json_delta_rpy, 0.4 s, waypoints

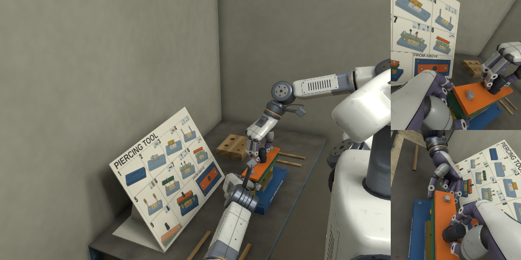R 313 -495 955, -1 -2 -100, 73 68 -2, 18, tips 8 31 123, 24 66 125, 5 62 124, -10 41 62, -21 39 56. L 340 -396 915, -43 -77 -47, -87 49 0, 32, tips 14 -15 124, 16 -80 126, 6 -45 63, -10 -43 56, -22 -42 51. Base. Camera 218 644 1632, 24 -86 -45, -97 -24 -6

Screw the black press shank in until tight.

{"right": {"position": {"x": 1.8, "y": 0.1, "z": -0.9}, "rotation": {"roll": 0.9, "pitch": -0.1, "yaw": 14.2}, "grip": 0.04, "thumb": {"thumb_x": 14.6, "thumb_y": 28.0, "thumb_z": -11.2}, "index": {"index_x": -3.7, "index_y": -19.6, "index_z": -6.6}, "middle": {"middle_x": 0.1, "middle_y": -9.0, "middle_z": -3.4}, "ring": {"ring_x": 0.0, "ring_y": 1.1, "ring_z": -3.6}, "little": {"little_x": -0.4, "little_y": 1.6, "little_z": -3.4}}, "left": {"position": {"x": 2.7, "y": -1.8, "z": -1.2}, "rotation": {"roll": 0.2, "pitch": 0.2, "yaw": 0.1}, "grip": 0.18, "thumb": {"thumb_x": 3.8, "thumb_y": -28.2, "thumb_z": -6.0}, "index": {"index_x": 1.8, "index_y": 28.8, "index_z": -7.1}, "middle": {"middle_x": 0.0, "middle_y": 0.2, "middle_z": 0.6}, "ring": {"ring_x": -0.1, "ring_y": -0.3, "ring_z": -0.1}, "little": {"little_x": 0.4, "little_y": 0.0, "little_z": -0.1}}, "base": {"forward": -0.2, "left": 0.1, "turn_left": 0.0}}
